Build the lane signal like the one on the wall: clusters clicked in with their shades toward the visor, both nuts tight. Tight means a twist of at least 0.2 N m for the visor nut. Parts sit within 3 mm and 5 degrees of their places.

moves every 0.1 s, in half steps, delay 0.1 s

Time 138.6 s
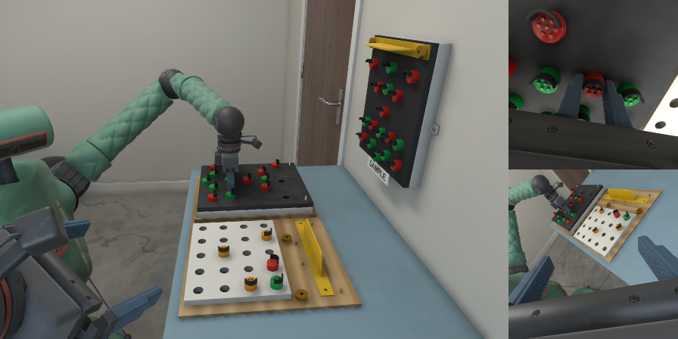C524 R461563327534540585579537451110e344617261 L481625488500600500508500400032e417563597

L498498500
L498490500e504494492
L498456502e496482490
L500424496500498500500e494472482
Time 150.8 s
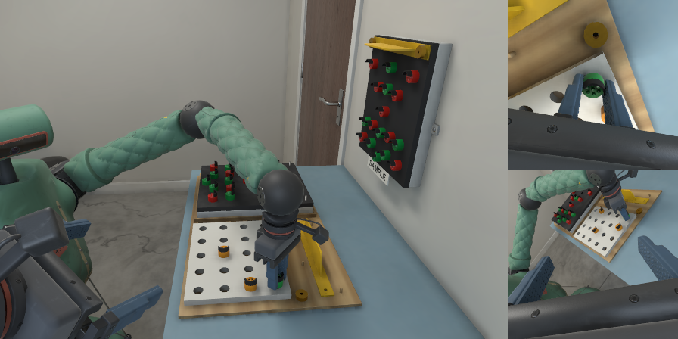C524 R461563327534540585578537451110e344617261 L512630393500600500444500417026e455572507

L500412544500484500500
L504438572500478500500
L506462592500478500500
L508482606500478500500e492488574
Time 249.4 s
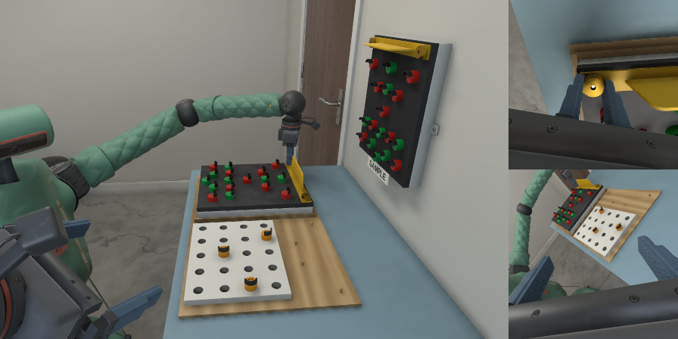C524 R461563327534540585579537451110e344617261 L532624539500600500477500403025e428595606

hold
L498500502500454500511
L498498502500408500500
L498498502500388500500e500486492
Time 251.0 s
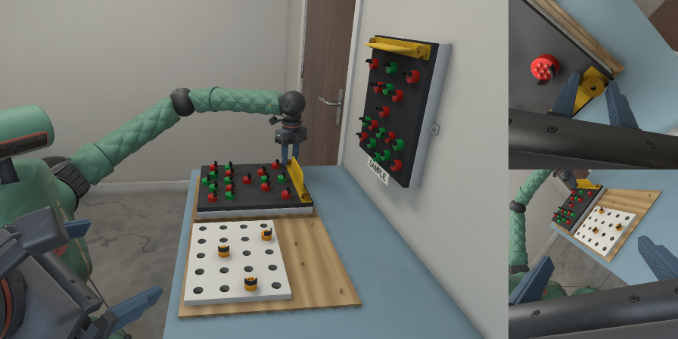C524 R461563327534540585579537451110e344617261 L532624539500600500577500564036e424582604

L498498502500386500500
L498496502500388500500
L498498502500386500500e500476484
L498496502500388500500
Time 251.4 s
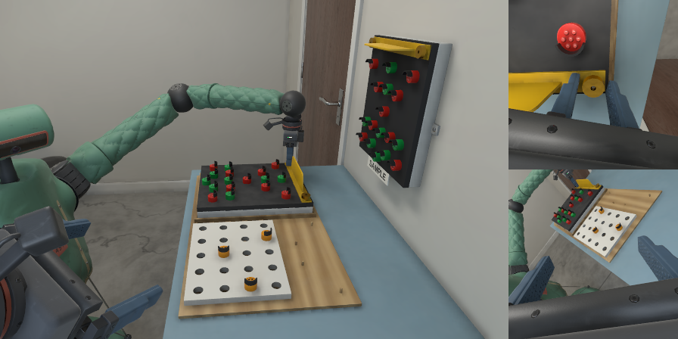C524 R461563327534540585579537451110e344617261 L532624539500600500506500600036e422578602

L496496500500388500500
L498498502500386500500e500474480
L498498502500386500500
L498496502500386500500
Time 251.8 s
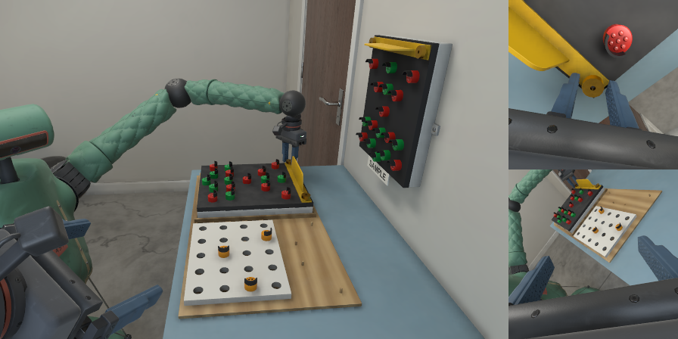C524 R461563327534540585579537451110e344617261 L532624539500600500432500574036e420572600

L498498502500388500500
L498496502500386500500e502470474
L498498500500386500500
L498496500500386500500
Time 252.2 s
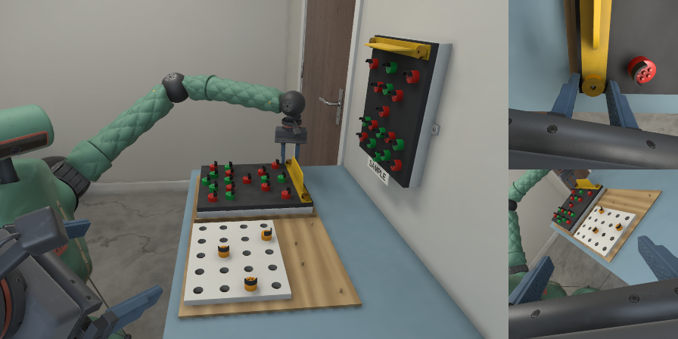C524 R461563327534540585579537451110e344617261 L532624539500600500400500501036e419566597

L498498502500396500500e502472472
L498496504500430500500
hold
hold
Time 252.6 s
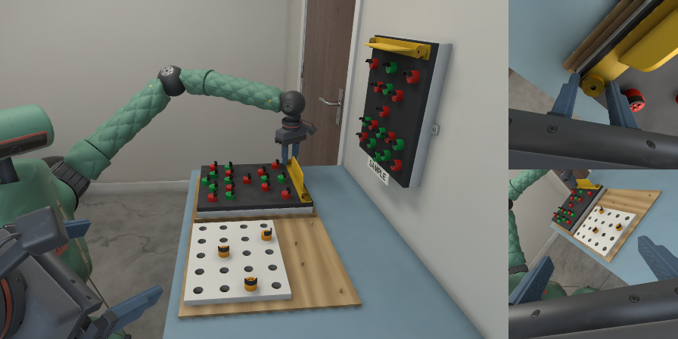C524 R461563327534540585579537451110e344617261 L532624539500600500422500437036e417559593

hold
L498498502500546500486
L498498500500590500500
L498500502500610500500
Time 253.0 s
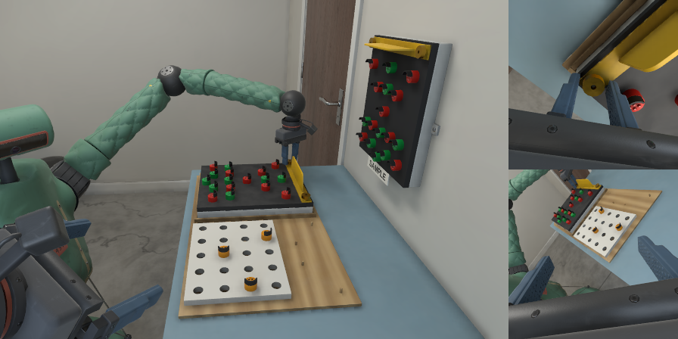C524 R461563327534540585579537451110e344617261 L532624539500600500417500445034e417560594

L498500502500612500500e518536512
L498500502500614500500
L498500502500614500500
L498500500498614500500e518534508
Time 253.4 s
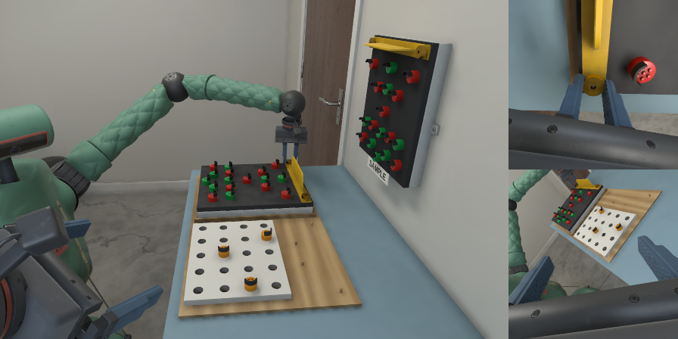C524 R461563327534540585579537451110e344617261 L532624539500600500402500521025e419567598

L498500500498612500500
L498500502500614498500
L498500502500612498500e514530506
L498500502500614500500
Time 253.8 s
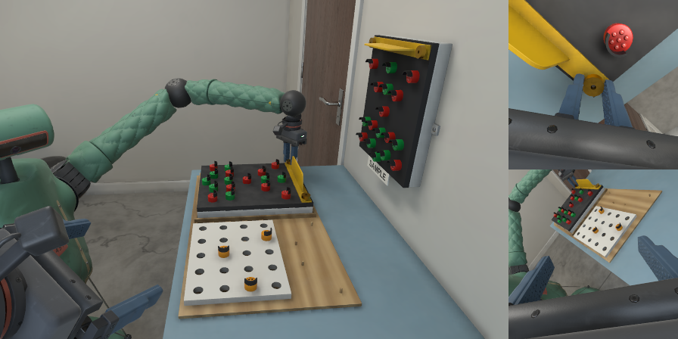C524 R461563327534540585579537451110e344617261 L532624539500600500448500585025e421574601

L498500502500612500500
L498500502500612500500e516530502
L498500502500614500500
L498500502500616500500
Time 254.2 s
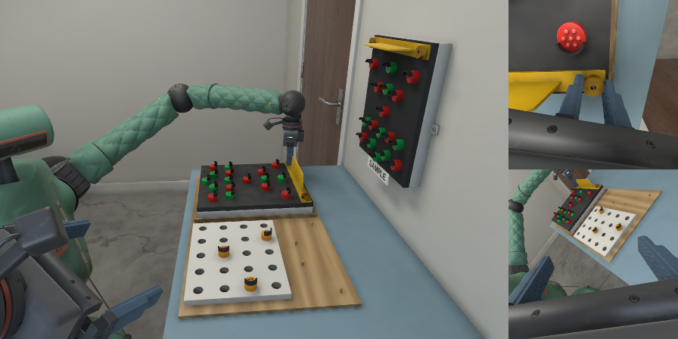C524 R461563327534540585579537451110e344617261 L532624539500600500526500597025e423579603

L498500502500614500500e516526500
L498500502500610500500
L498500502500612500500
L498500502500614500500e514524498
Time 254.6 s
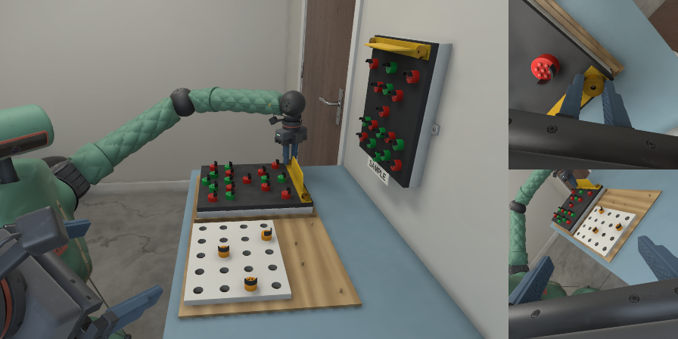C524 R461563327534540585579537451110e344617261 L532624539500600500588500547025e424584604

L498500502500614500500
L498500502500616500500
L498498500500468500500e506496492
hold
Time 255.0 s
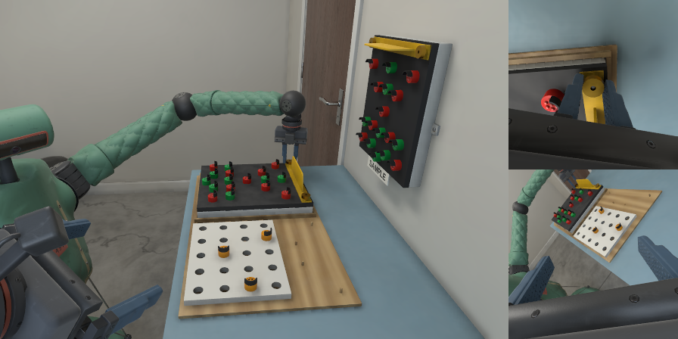C524 R461563327534540585579537451110e344617261 L532624539500600500595500469027e426589605

hold
L498496500500480500500
L498496502
L498496502500500500494
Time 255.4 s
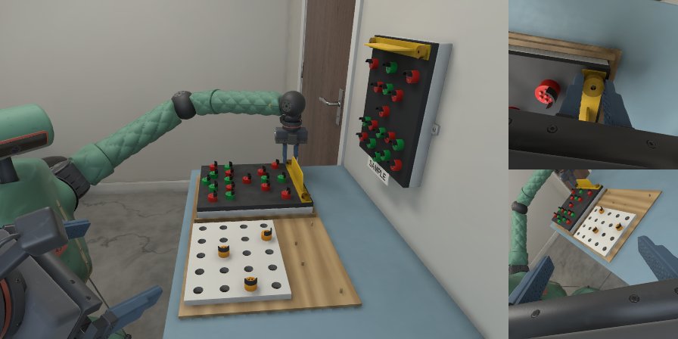C524 R461563327534540585579537451110e344617261 L532624539500600500600500503025e425586605

L498496502500502500500
L498496502500510500500
L498496502500526500500
L498496502500532500500
L498496502500522500500
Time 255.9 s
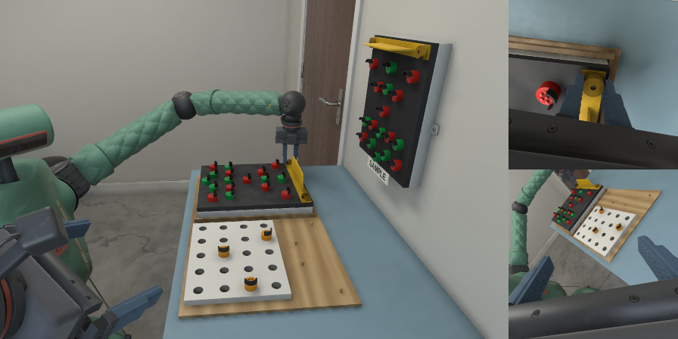C524 R461563327534540585579537451110e344617261 L532624539500600500600500495024e425587605

hold
hold
L498498500500502498521
hold
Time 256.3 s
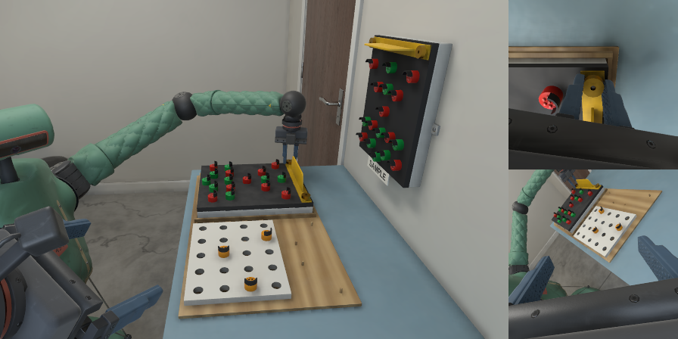C524 R461563327534540585579537451110e343617261 L532624539499600500599501486024e425587605

hold
L498498500498502500500
L498496502
L498492502
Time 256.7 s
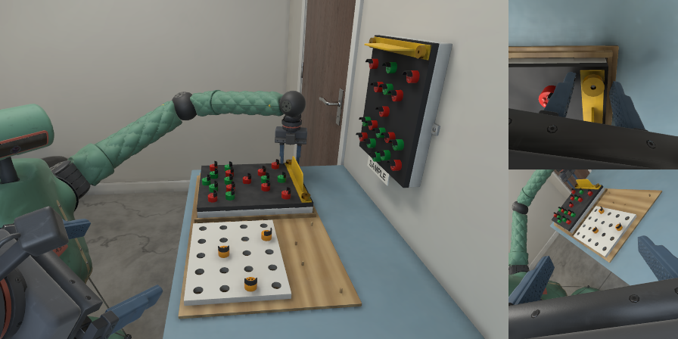C524 R461563327534540585579537451110e343617261 L532624539500600500599500486045e425588605

L498468502
L498442502
L498424502
L496424502500502500500e506468474
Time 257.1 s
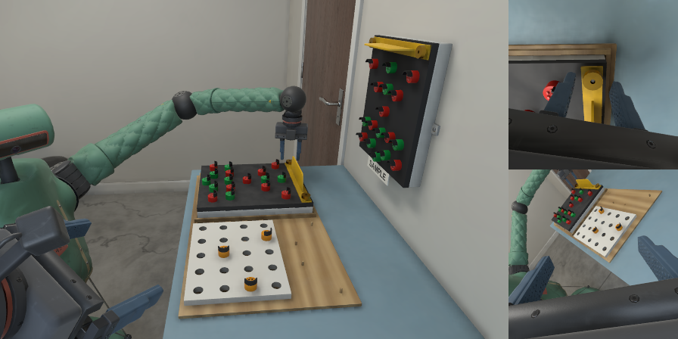C524 R461563327534540585579537451110e343617261 L532618539500600500599500485045e425586604

L494424502500514500500
L488422504500526500500
L480424506500534500500
L468428508500534500500
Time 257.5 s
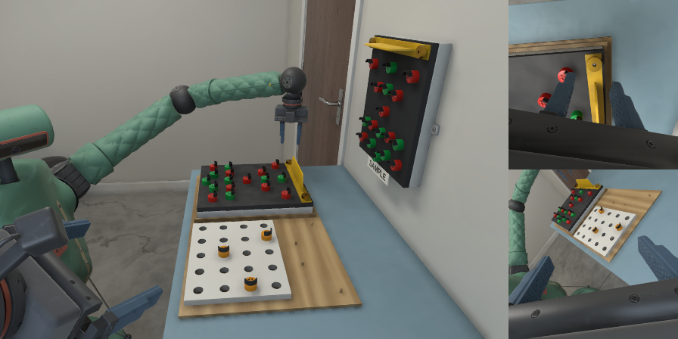C524 R461563327534540585579537451110e344617261 L531603539500600500597500476045e425579601

L452438510500534500500e478474506
L442452512500534500500e462464514
L430464514500536500500e454472524
L426480516500534500500e458492532
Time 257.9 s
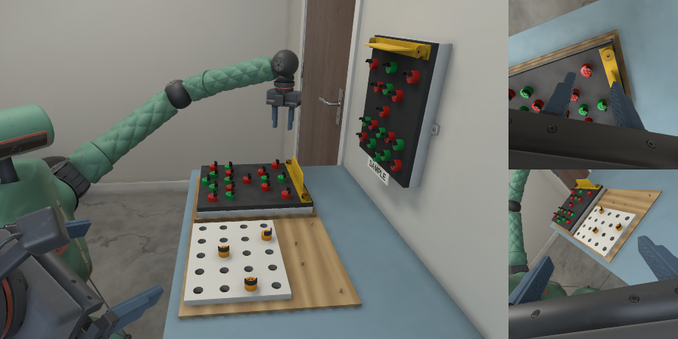C524 R461563327534540585579537451110e344617261 L522590541500600500588500453045e419573603

L426490516500532500500e452490534
L434496516500530500500e454486528
L458496510500518500500
L484498504
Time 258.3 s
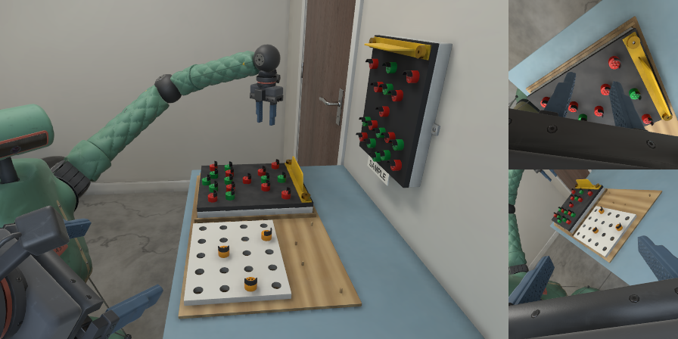C524 R461563327534540585579537451110e344617261 L508588544500600500574500433045e407570611

hold
hold
hold
hold
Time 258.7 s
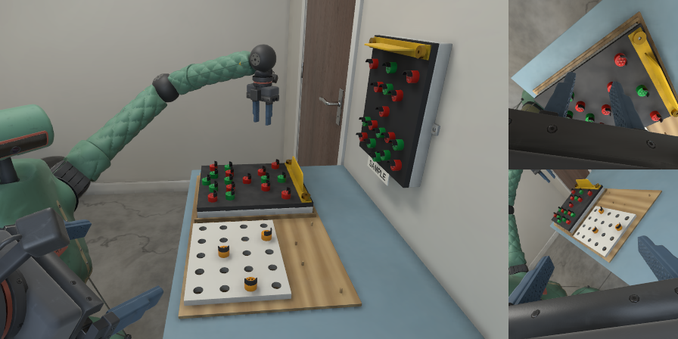C524 R461563327534540585578537451110e344617261 L506588544500600500573500431045e406570612

hold
hold
hold
hold
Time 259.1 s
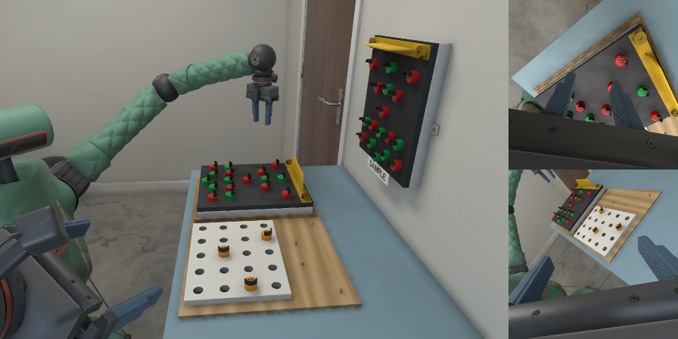C524 R461563327534540585579537451110e344617261 L506588544500600500573500432045e406570612

hold
hold
hold
hold
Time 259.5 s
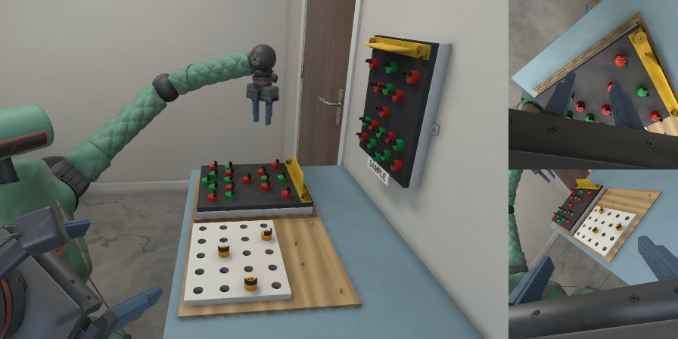C524 R461563327534540585579537451110e344617261 L506588544500600500573500432045e406570612

done
